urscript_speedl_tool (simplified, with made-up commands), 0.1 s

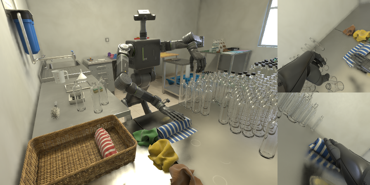R 228 604 876, 29 83 -48, 46 -56 -69, 30, tips 55 104 75, 27 144 96, 4 153 102, -18 145 98, -40 123 85. L 363 251 965, 0 100 0, -38 0 93, 31, tips 15 -24 124, 21 -70 125, 4 -70 125, -13 -70 122, -28 -72 110. Base. Camera 604, -2 38 93, 100 4 0

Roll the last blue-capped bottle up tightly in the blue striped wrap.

right: speedl(in_tool([0.002, -0.011, 0.019, 0.00, 0.00, 0.00]), a=5)
right: rq_move(175)
right: set_thumb([0.000, 0.000, 0.000])
right: set_index([0.000, 0.000, 0.000])
right: set_middle([0.000, 0.000, 0.000])
right: set_ring([0.000, 0.000, 0.000])
right: set_little([0.000, 0.000, 0.000])
left: speedl(in_tool([0.000, 0.000, 0.000, 0.00, 0.00, 0.00]), a=5)
left: rq_move(173)
left: set_thumb([0.000, 0.000, 0.000])
left: set_index([0.000, 0.000, 0.000])
left: set_middle([0.000, 0.000, 0.000])
left: set_ring([0.000, 0.000, 0.000])
left: set_little([0.000, 0.000, 0.000])
set_base([0.000, 0.000, 0.00])
